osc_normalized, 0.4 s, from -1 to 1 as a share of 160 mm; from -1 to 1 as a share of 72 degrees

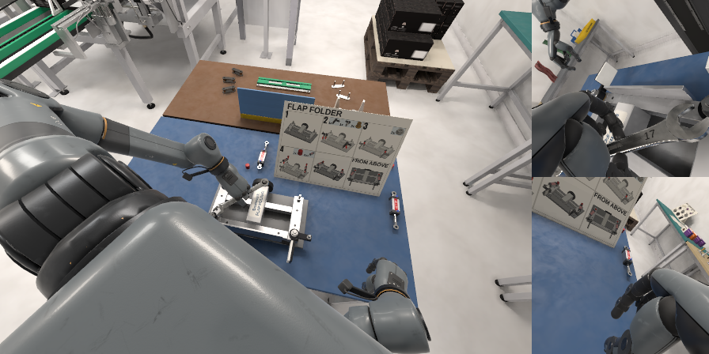R 322 -143 128, 0 -1 -100, 100 -8 0, 12, tips 17 27 124, 25 66 125, 6 44 74, -13 40 67. L 319 300 87, 19 -9 -98, 15 99 -6, 5, tips 17 -30 107, 25 -59 109, 6 -45 64, -14 -42 57. Base. Head 36 58. Camera 106 40 743, 43 31 -85, 59 -81 0

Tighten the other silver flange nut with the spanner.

[0.000, 0.000, 0.000, 0.000, 0.000, 0.000, 0.76, 0.000, 0.000, 0.000, 0.000, 0.000, 0.000, 0.000, 0.000, 0.000, 0.000, 0.000, 0.000, -0.103, 0.019, -0.034, 0.004, 0.005, -0.008, 1.00, 0.000, 0.000, 0.000, 0.000, 0.000, 0.000, 0.000, 0.000, 0.000, 0.000, 0.000, 0.000, 0.000, 0.000, 0.000, 0.000, 0.000]
